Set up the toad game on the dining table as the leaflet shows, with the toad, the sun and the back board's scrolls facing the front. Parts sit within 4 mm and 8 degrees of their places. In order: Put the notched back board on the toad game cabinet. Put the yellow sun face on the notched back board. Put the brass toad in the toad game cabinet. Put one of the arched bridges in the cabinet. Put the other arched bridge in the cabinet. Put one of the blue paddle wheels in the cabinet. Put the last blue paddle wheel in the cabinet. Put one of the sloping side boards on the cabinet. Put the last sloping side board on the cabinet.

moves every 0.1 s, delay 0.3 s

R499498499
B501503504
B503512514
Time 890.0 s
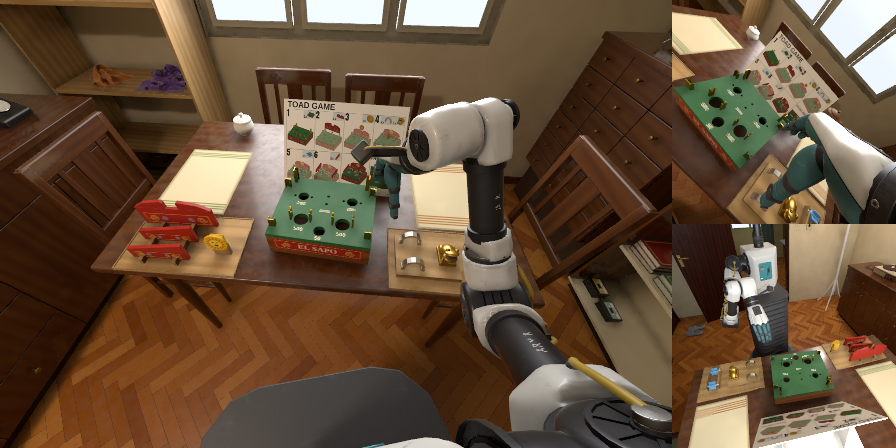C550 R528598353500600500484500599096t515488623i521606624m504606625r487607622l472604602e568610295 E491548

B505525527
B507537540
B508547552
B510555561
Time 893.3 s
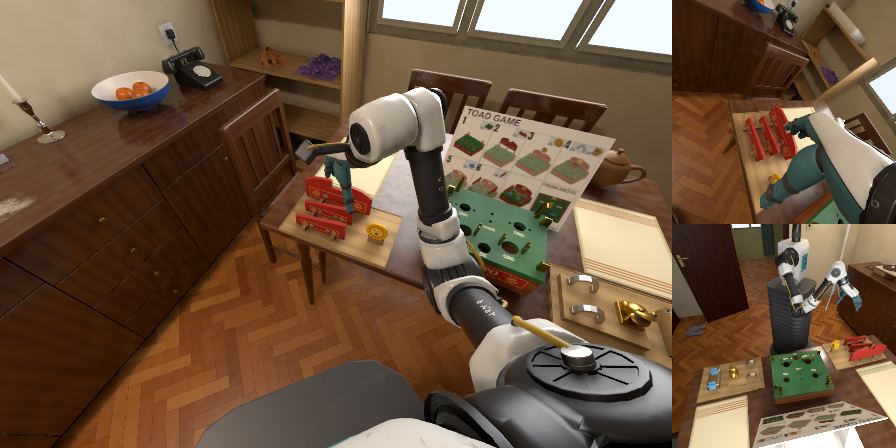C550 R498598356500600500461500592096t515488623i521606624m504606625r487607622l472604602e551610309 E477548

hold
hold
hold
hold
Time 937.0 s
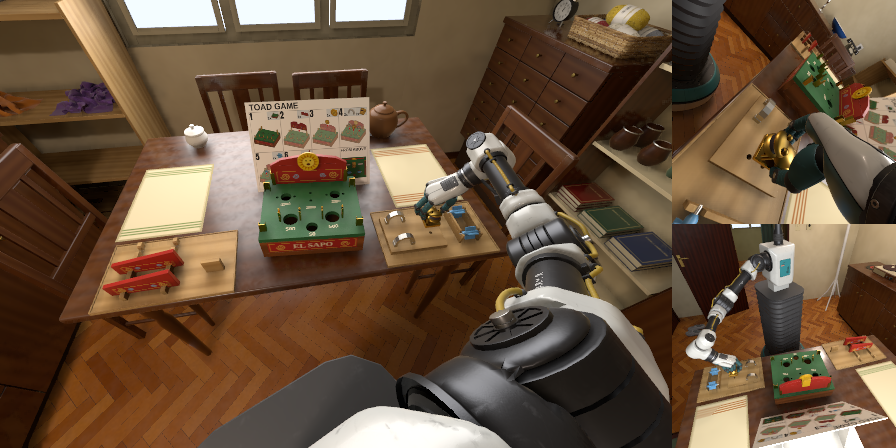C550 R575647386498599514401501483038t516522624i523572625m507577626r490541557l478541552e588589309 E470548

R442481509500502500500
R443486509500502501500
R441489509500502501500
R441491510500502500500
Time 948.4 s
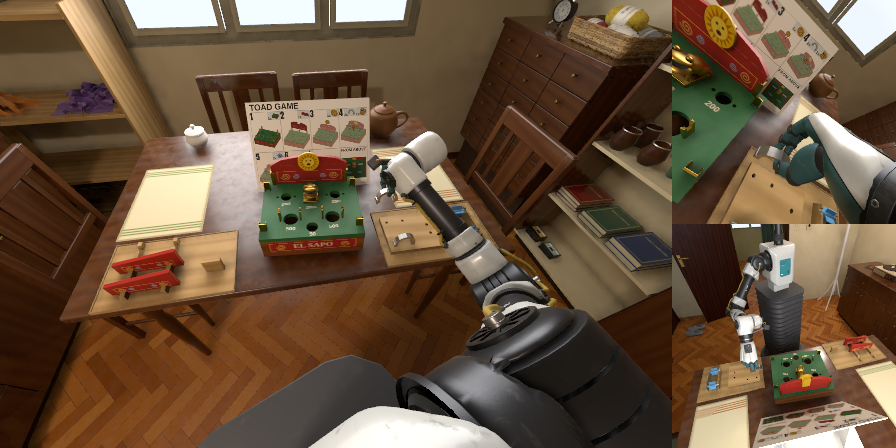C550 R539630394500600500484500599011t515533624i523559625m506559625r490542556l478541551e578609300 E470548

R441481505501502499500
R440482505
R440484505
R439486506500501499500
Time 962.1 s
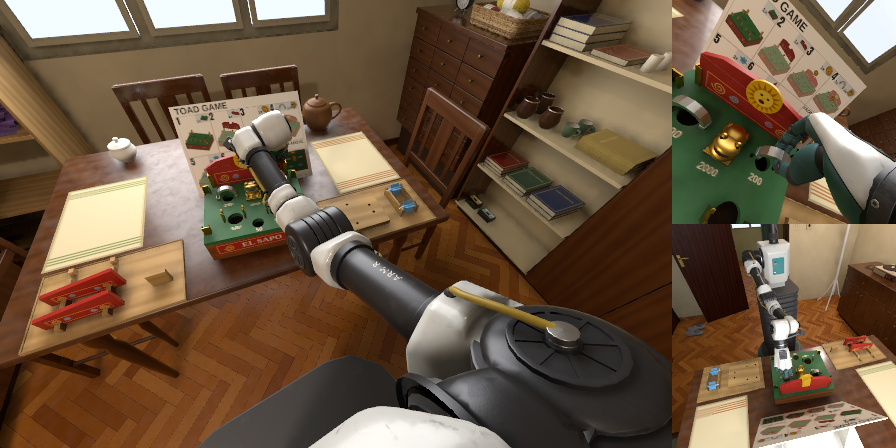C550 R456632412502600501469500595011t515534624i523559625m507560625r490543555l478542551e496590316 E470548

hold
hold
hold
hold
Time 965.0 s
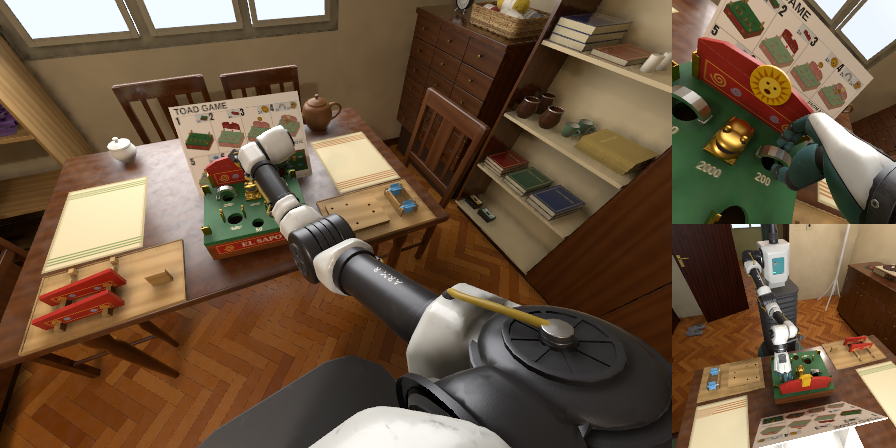C550 R456639412499600503471497596028t515525624i523568625m507568625r490542559l478541553e497593314 E470548

R500492498t500488500i500512500m499512500
R501481498r500500502
R511476498t500490500i500510500r500500502l501500502
R530479497m500503500
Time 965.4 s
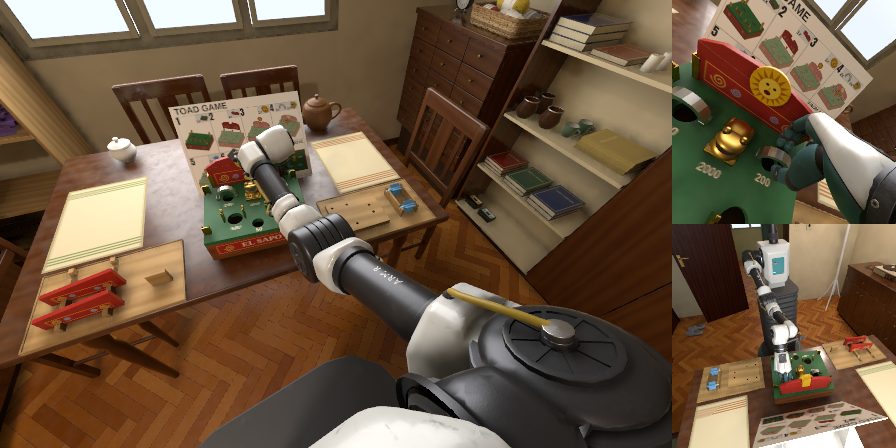C550 R456639412499600503471497596029t515525624i523568625m507569625r490540563l478540557e497593314 E470548

R547487496
R556492496499499500500
R558495497499498500500
R559498497
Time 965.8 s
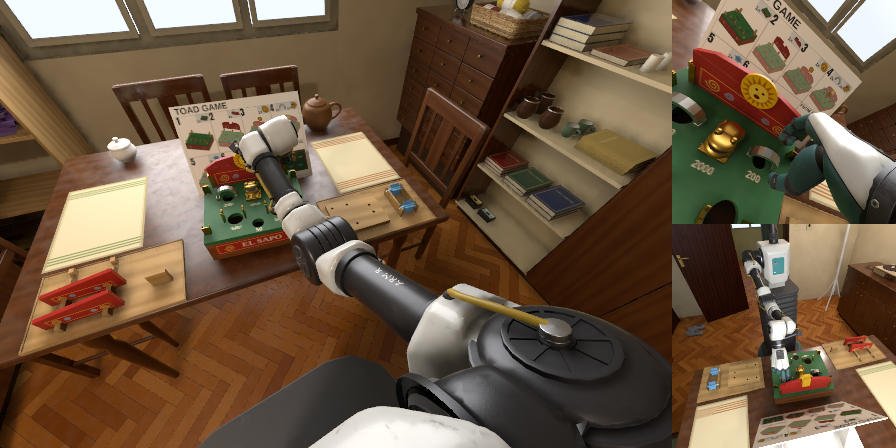C550 R461632412499600503471496596053t515513624i524581626m506581625r490540565l479540559e500596314 E470548

R558499496499498499500
R558500496
R558500496
R558501496499499500500
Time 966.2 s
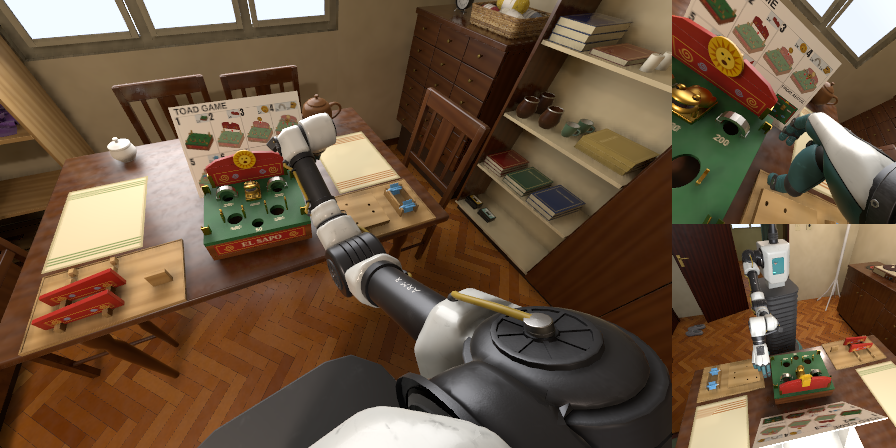C550 R483630411498600503470497595054t515513624i524581626m506581625r490540566l479540559e514606314 E470548

R557501496499498500500
R559501497
R559501496499499500500
R558501496499499500500
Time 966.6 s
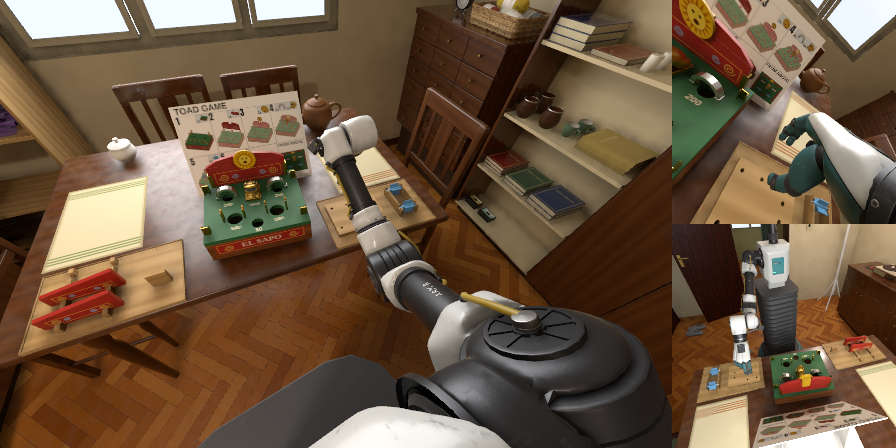C550 R506631410499600502468498595054t515513624i524581626m506581625r490540566l479540559e533611314 E470548

R557502496
R557505497500498500500
R557510497
R555515497499499499500
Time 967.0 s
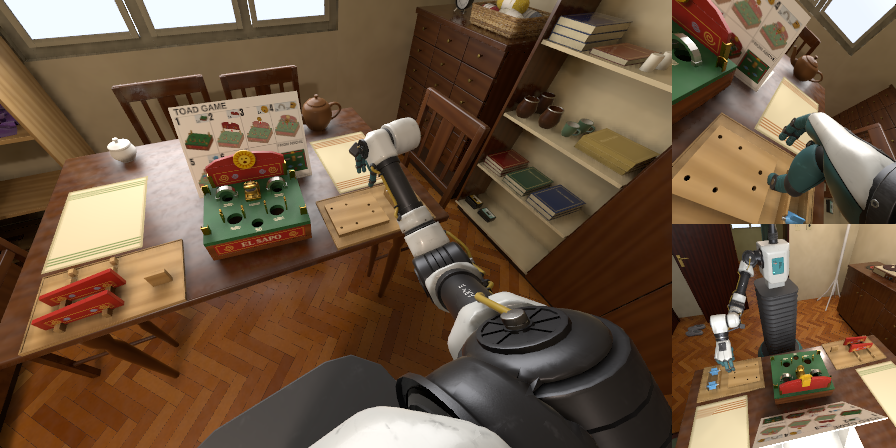C550 R529632409499600501466499594054t515513624i524581626m506581625r490540566l479540559e556610312 E470548

R549523497499499499500
R540530497
R527533497
R515530498
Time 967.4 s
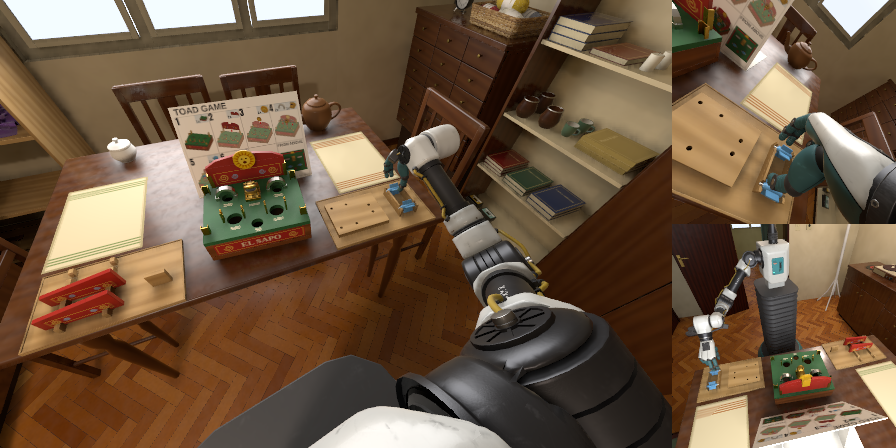C550 R551637408500600500464500593054t515513624i524581626m506581625r490540566l479540559e576603308 E470548

R506522498
R501514499
R499506499
R499501499
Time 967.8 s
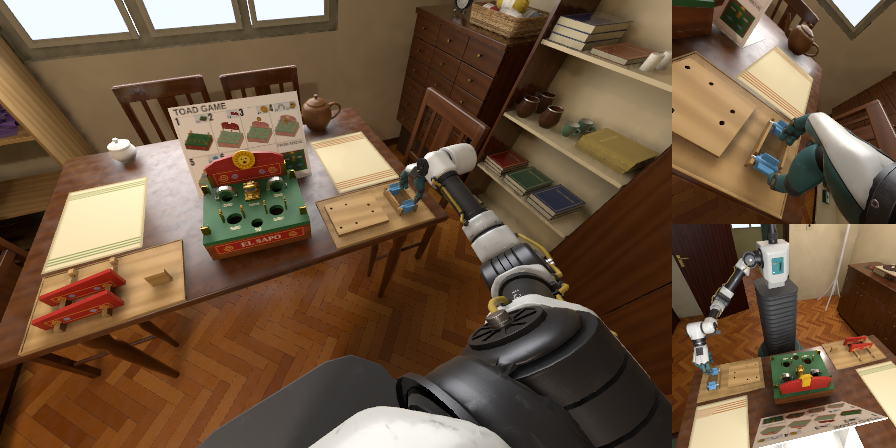C550 R564649407500600499464501593054t515513624i524581626m506581625r490540566l479540559e581602305 E470548

hold
R500498498
hold
hold
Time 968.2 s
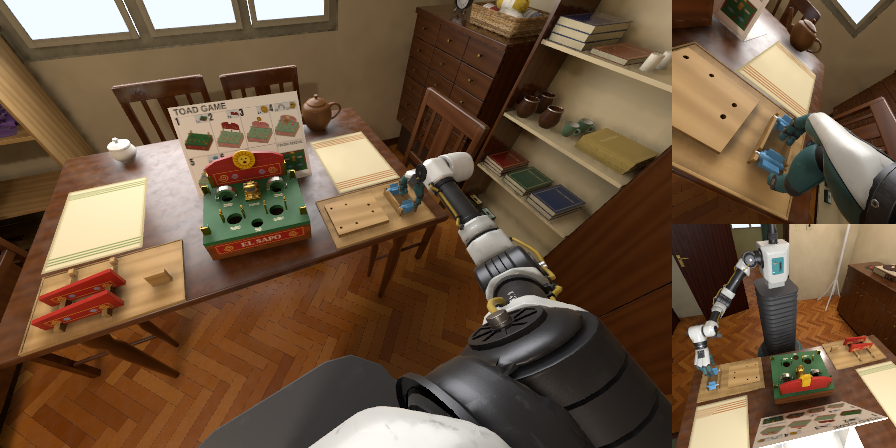C550 R564654407500600500464500593054t515513624i524581626m506581625r490540566l479540559e579604305 E470548

hold
R499507499501500500500t500506500i500495500m500495500
R499516499
R499518498t500506500i500495500m500495500
R499512499t500504500i500495500m500495500
R499505499t500504500i500494500m500495500
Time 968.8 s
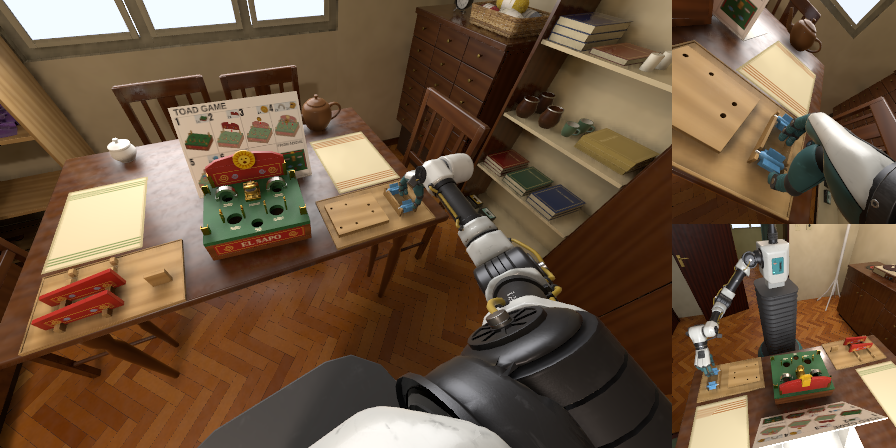C550 R564656407500600500464500593048t515515624i524578626m506578625r490540566l479540559e579604305 E470548

Rt500504500i500494500m500495500
Rt500504500i500494500m500495500
R499498498t500504500i500494500m500495500
Rt500504500i500494500m500495500
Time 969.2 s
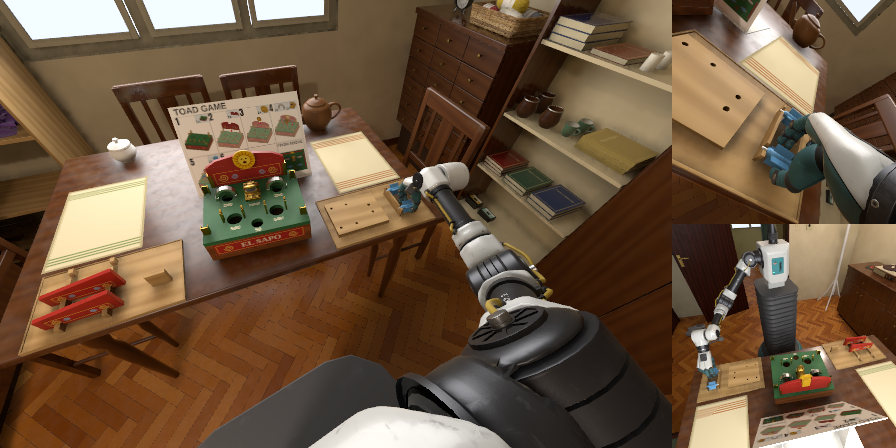C550 R564661407500600500464500593036t515521624i524572626m506572625r490540566l479540559e576606305 E470548

Rt500505500i500494500m500495500
Rt500505500i500494500m500495500
Rt500505500i500494500m500495500
Rt500505500i500494500m500495500
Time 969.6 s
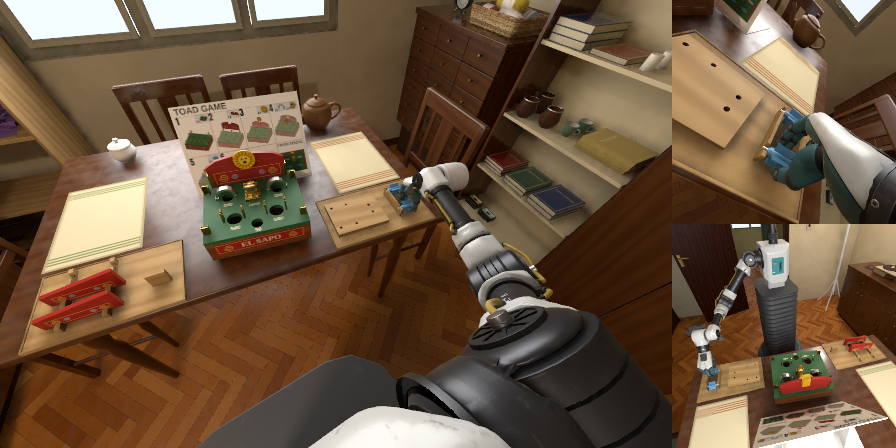C550 R564661407500600500464500593024t515526624i524564626m506565625r490540566l479540559e576606305 E470548

Rt500499500i500499499m500495500
Rm500495500
Rt500500499m500497500
Rt500509498i499495499m500499499
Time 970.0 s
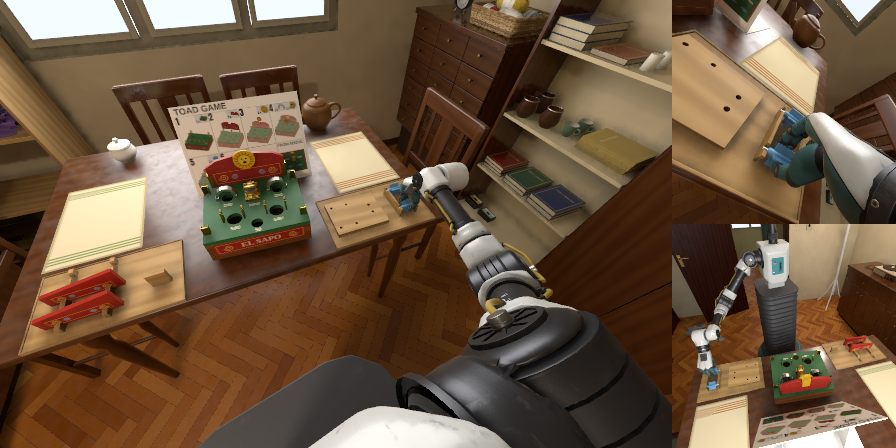C550 R564661407500600500464500593016t515529625i524560627m506559625r490540566l479540559e576606305 E470548

Rt501513497i499492498m500497497r500500497l500500498
Rt501515497i499490498m500495497
Rm500494497r500500497l501500497
Rr500500497
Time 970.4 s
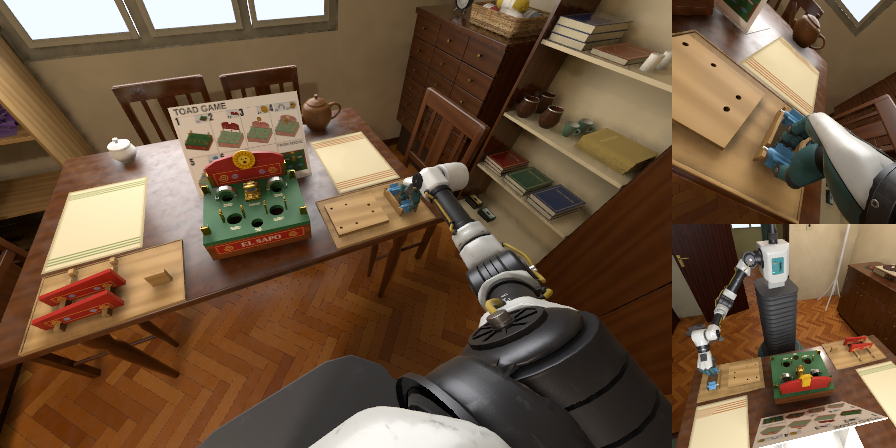C550 R564661407500600500464500593013t515530624i524558625m506557625r490540566l479540559e576606305 E470548

Rl501501498
Rr500500497l500500498
hold
Ri497491497r500501497l500500498
hold
R500497499r500501498l500501498
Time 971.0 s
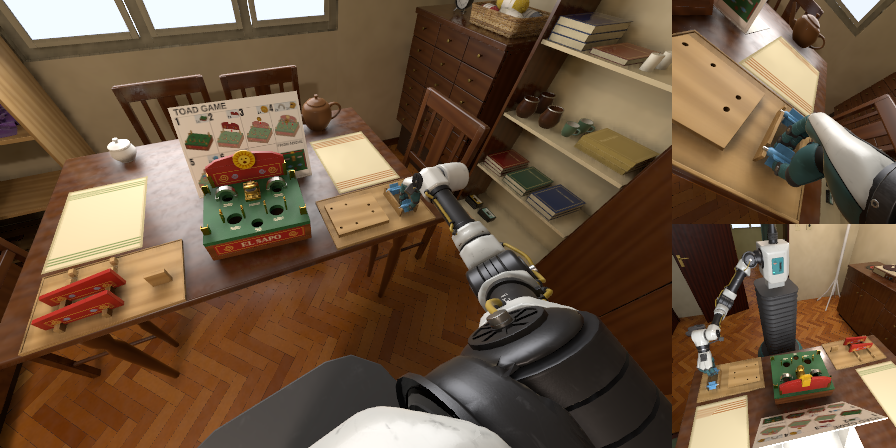C550 R564661407500600500464500593012t515531624i525558626m507557625r490540560l479540555e576606305 E470548

R500490499
R500482499
R499479498t502513496m499495498r500501499l500501499
R500480498
R500487499
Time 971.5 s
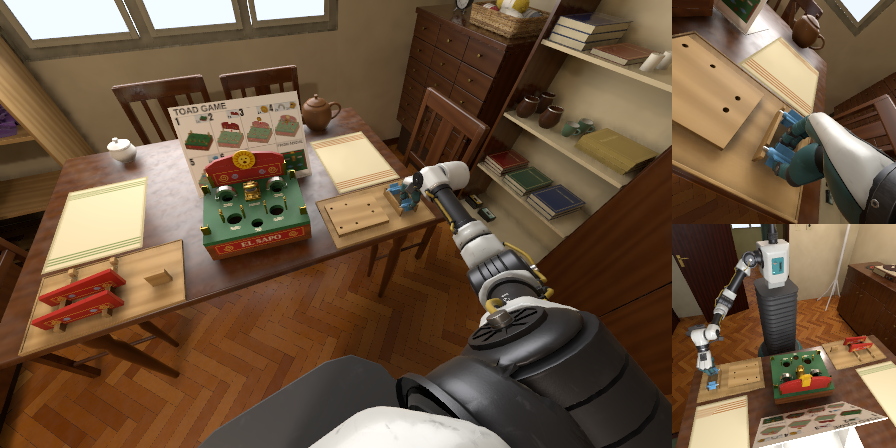C550 R564659407500600500464500593011t515531624i523558626m507557625r490541557l478541552e577606305 E470548

R500493499r500501499
hold
hold
hold
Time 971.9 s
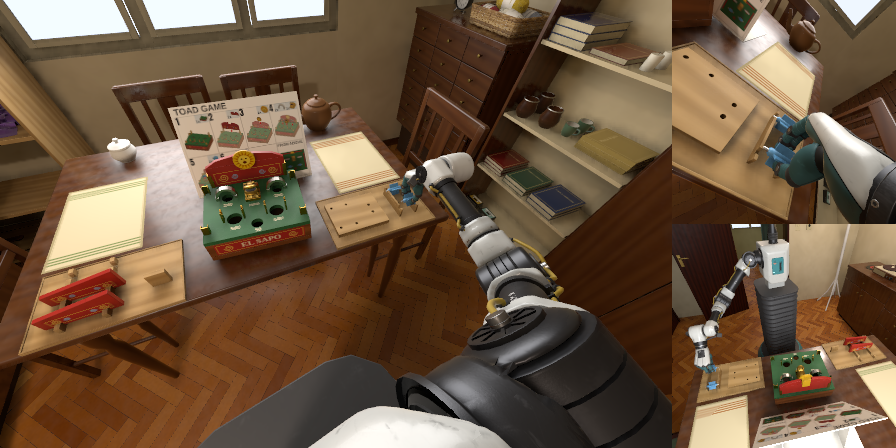C550 R564653407500600500464500593011t515531624i523558626m506557625r490542556l478542551e580604305 E470548

B499500504
B496498517
B493496535
B490494551
Ri499490496m500496498 B488493562
B486492567
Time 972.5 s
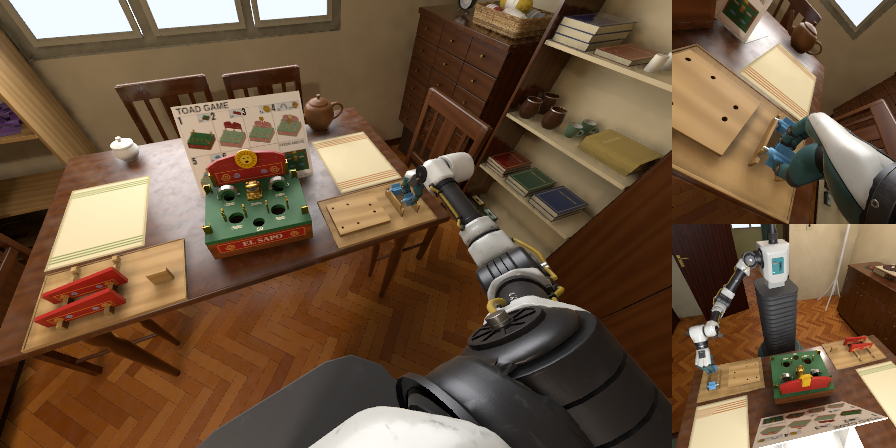C550 R564653407500600500464500593011t515531624i523558626m506557625r490543556l478542551e580604304 E470548

B487493565
B489494557
B491495544
B494497527
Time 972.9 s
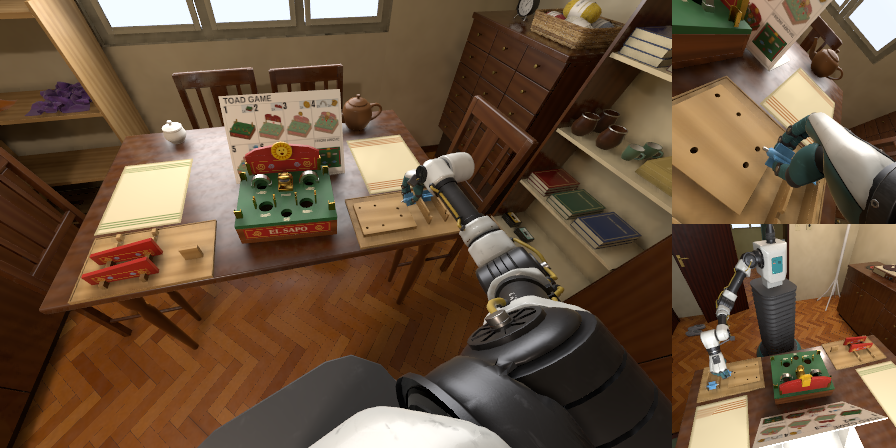C550 R564653407500600500464500593011t515531624i524557625m506557625r490543556l478542551e580604305 E470548

hold
hold
Rt503513497
hold
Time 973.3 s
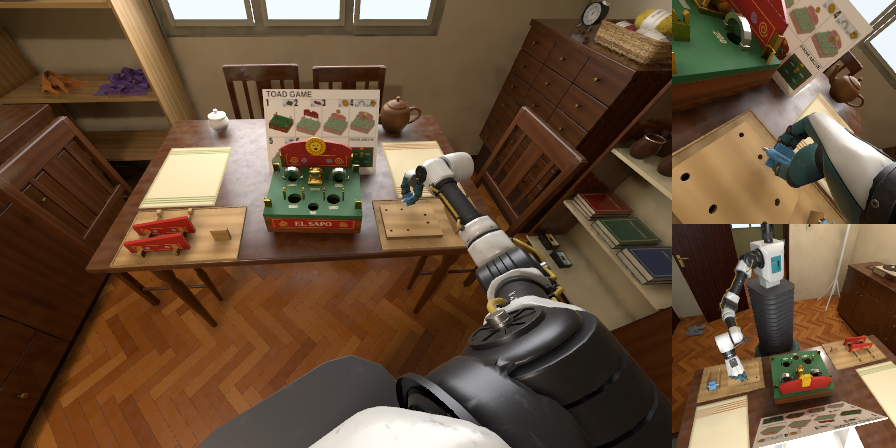C550 R564653407500600500464500593011t514531624i524557625m506557625r490543556l478542551e579604305 E470548

hold
R499487498
R496474498
R488461498
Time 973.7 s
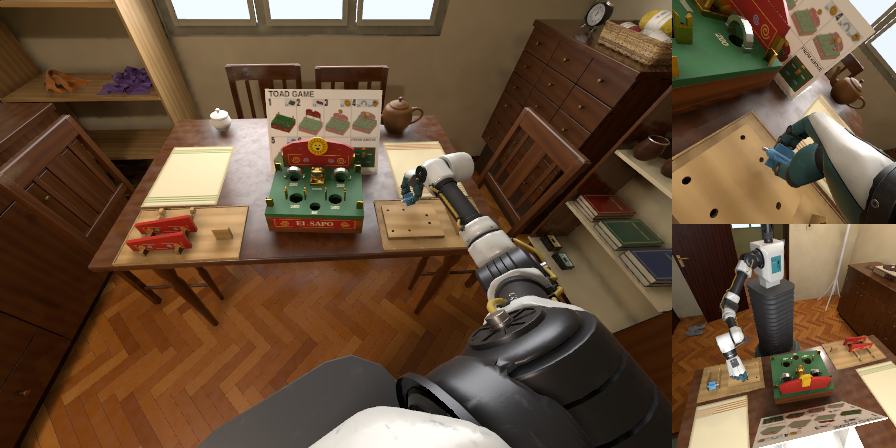C550 R564653407500600500464500593011t515531624i524557625m506557625r490543556l478542551e580604305 E470548

R478457497
R466458496500503500500
R456464494500507500500
R448473494500512500500
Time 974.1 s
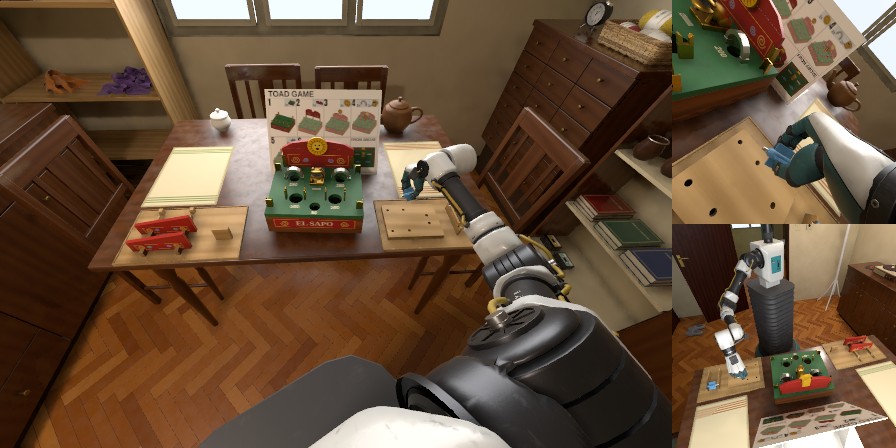C550 R562646407500600500464500593011t515531624i524557625m506557625r490543556l478542551e582601305 E470548

R445479494500514500500
R442486494500514499500
R441489494500514499500
R440493494500515499500t504513496m499497499
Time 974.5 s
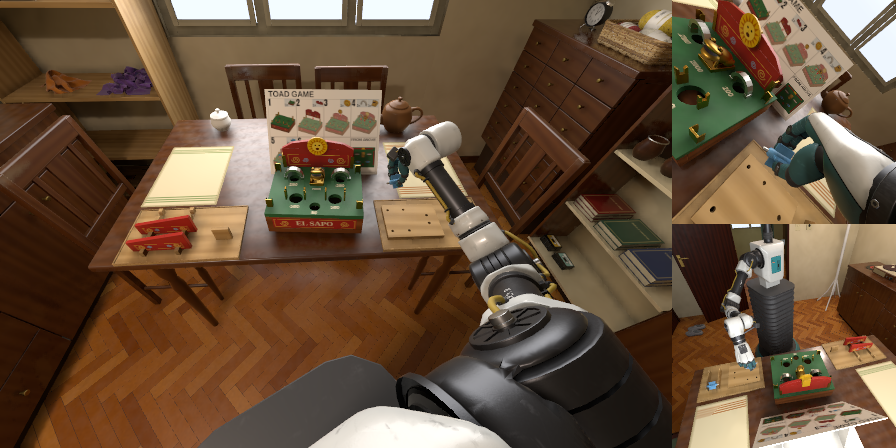C550 R547632405500600501472499596011t515531624i524557625m506557625r490543556l478542551e575605307 E470548

R442496494500515499500
R446501493500512499500
R452506494500508499500
R465512495
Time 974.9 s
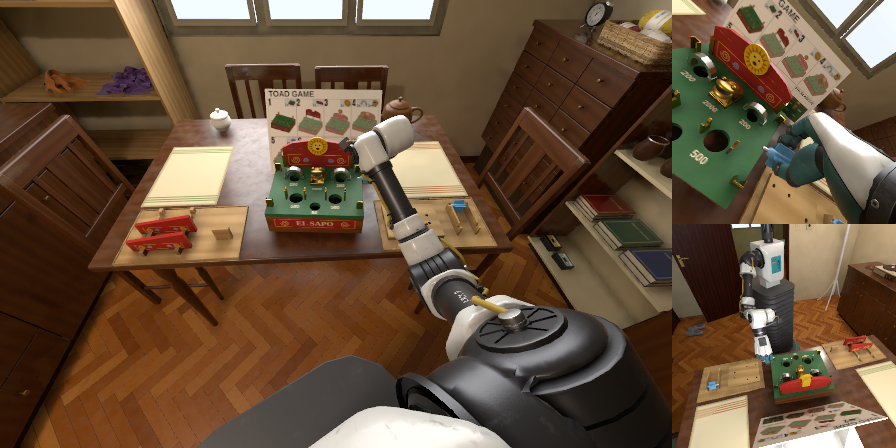C550 R524628404501600501492499600011t515531624i524557625m506557625r490543556l478542551e547614310 E470548

R477515497500501500500
R490514498
R497509499
R500504499
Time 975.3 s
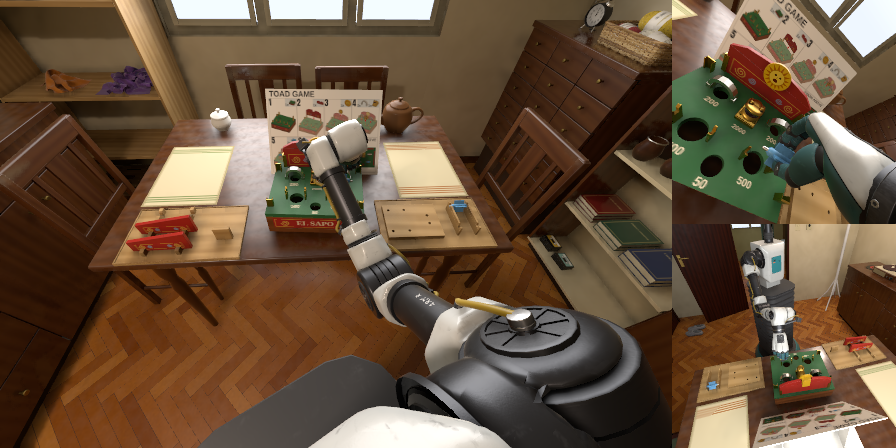C550 R506630402502600500504500600011t516531624i524557625m506557625r490543556l478542551e526615308 E470548

hold
hold
hold
hold
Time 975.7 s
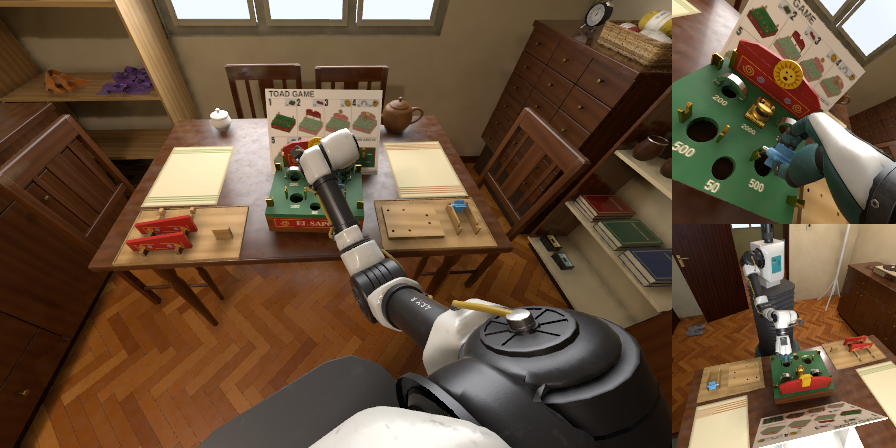C550 R503635402502600500504500600011t516531624i524557625m506557625r490543556l478542551e524616306 E470548

hold
Rt502513497i498490497
R499498497500500497500
R498498496500500495500
R498499497500500496500
R499500498
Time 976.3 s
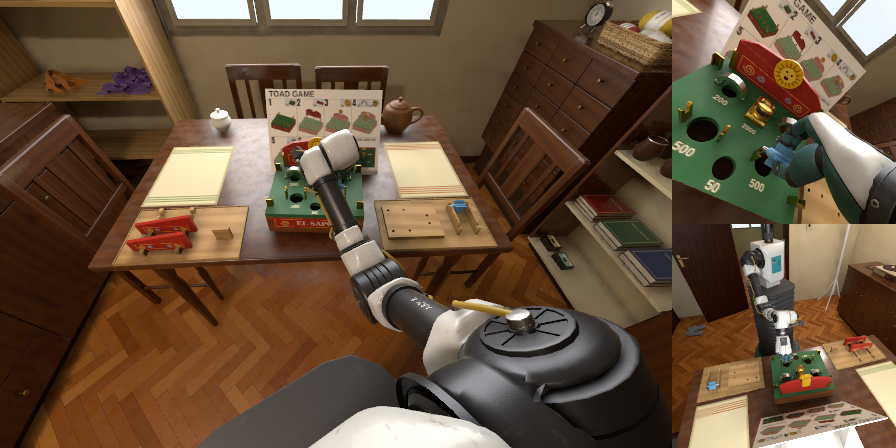C550 R503635402502600500504500600011t516531624i525557625m506557625r490543556l478542551e524616306 E470548

R501501499
R500502499
R500503499
R499504499
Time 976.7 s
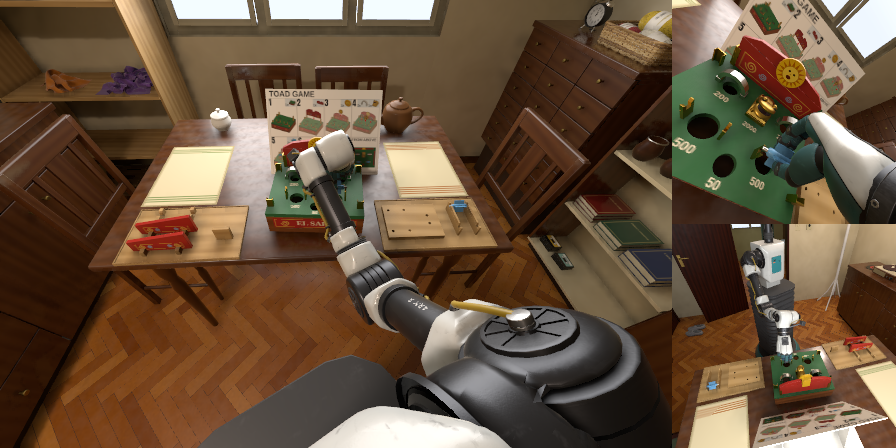C550 R503636401506600500504500600011t515531624i525557625m506557625r490543556l478542551e522616306 E470548

R500504498
R500504498
R500504499
R500505499
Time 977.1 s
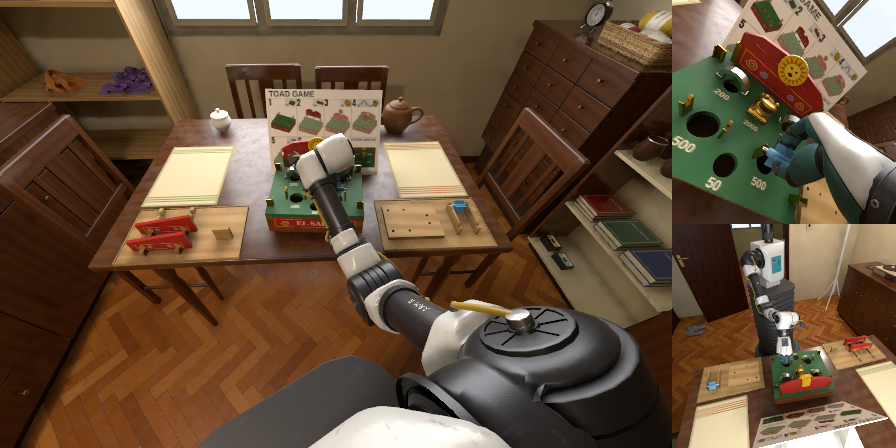C550 R503638401506600500504500600011t515531624i525557625m506557625r490543556l478542551e522617305 E470548

R500505499
R499503498
R499500498
hold
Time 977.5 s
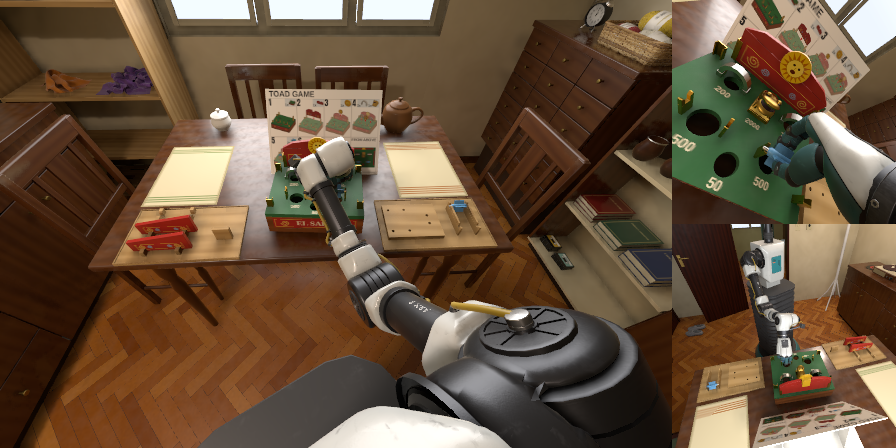C550 R503640401506600500504500600011t516531624i525557625m506557625r490543556l478542551e522617305 E470548

hold
Rt501508498i498494498m500498500
R500498498t500501500i500499500m500499500
R500497498t500498500i500502500m500502500
Rt500496500i500503500m500504500
Rt500493500i501511500m500510500r500499501l500499501
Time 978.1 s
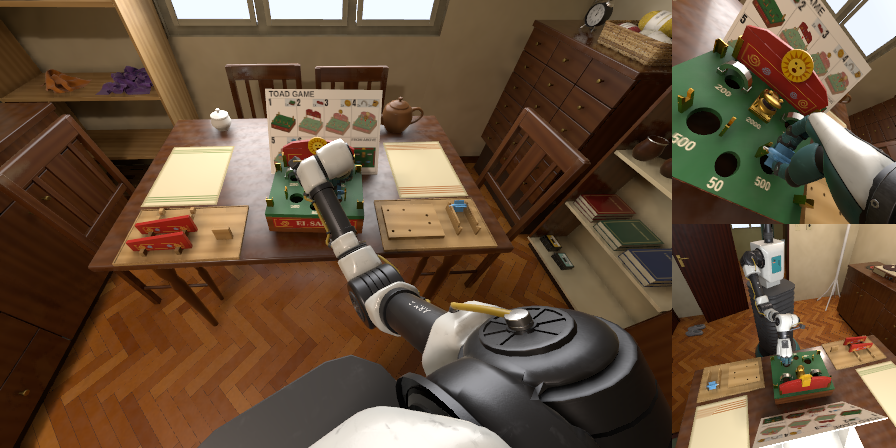C550 R503641401506600500504500600012t516531624i524557626m506557626r490543556l478542551e522617304 E470548

R499497499t500486500i500516499m500515500r500497503l500500503
Rt500491500r500498506l501498505
Rt500497500i499506500r500499504l500499503
R500498499m501502500r500500503l501498503
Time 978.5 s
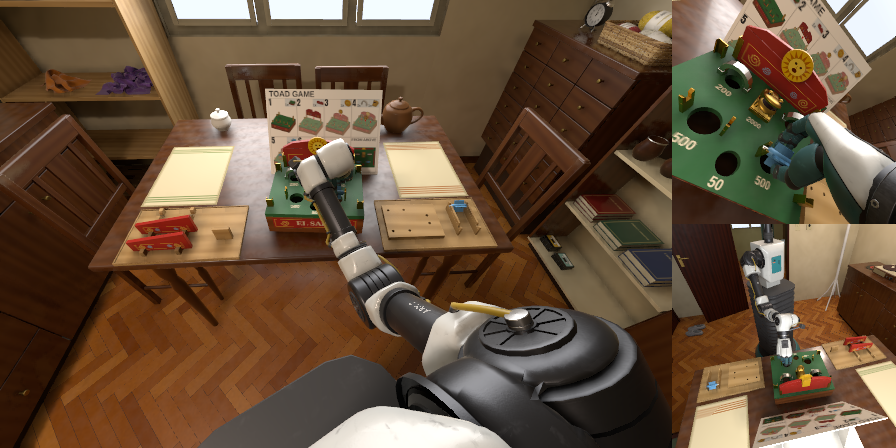C550 R503641401506600500504500600026t516525625i525566626m506565626r490542557l478541552e523617304 E470548

R500492499t500495500i499506500m501507500r500500502l501499503
R500482499r500500502
R508475499r500500502
R524475500r500500502l500500502
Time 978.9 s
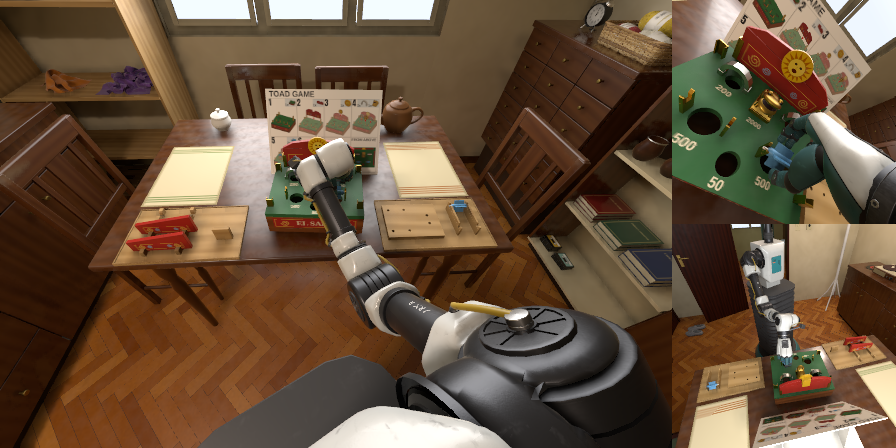C550 R503640401506600500504500600041t516519625i524575626m506574625r490540562l478539557e522617304 E470548

R541482501r500500502l500500501
R553489502500499500500
R557495502
R558497503500498501500
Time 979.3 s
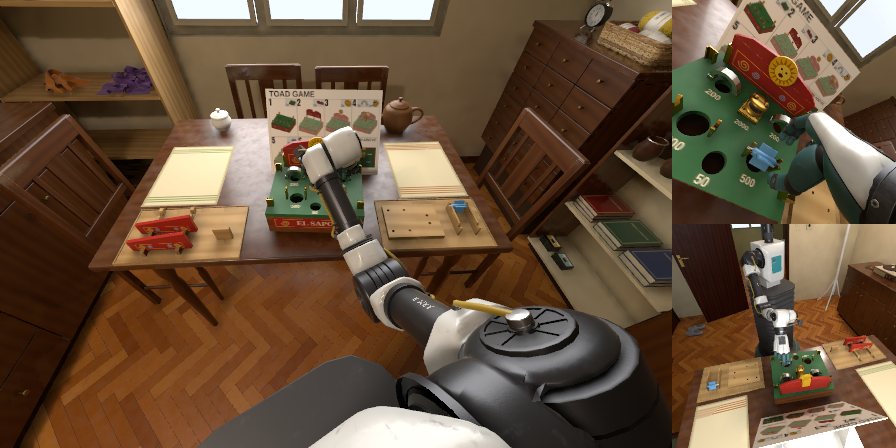C550 R509632402506600500504500600053t515513625i524581625m507581625r490540565l479539559e525616307 E470548

R557499503500498502500
R557499502
R556500502500498501500
R556500502500498501500
